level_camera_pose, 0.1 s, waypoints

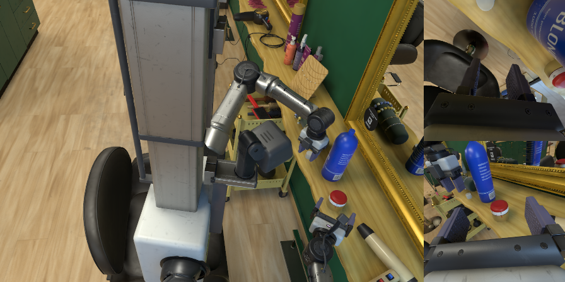R 439 870 562, 54 0 84, 84 0 -54, 94. L 420 903 845, 0 100 1, 62 0 -79, 46. Base. Camera 1008, 3 71 70, 100 -5 0
R610718391554500584584500446094 L605726461500600501562500421046 B500500500

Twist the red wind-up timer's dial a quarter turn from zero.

R610717391554500584584500446094 L602725454500600500565500424046
